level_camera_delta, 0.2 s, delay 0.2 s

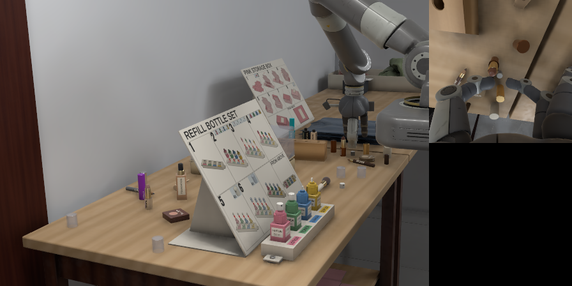R 450 509 1998, 0 100 1, 29 -1 96, 20, tips 0 -23 158, 30 125 157, 0 21 160, -30 125 157. Base. Camera 543, -1 24 97, 100 3 0

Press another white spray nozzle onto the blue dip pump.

R500518500500500500497t500501499i500500499m500498500r500500499 B500500500
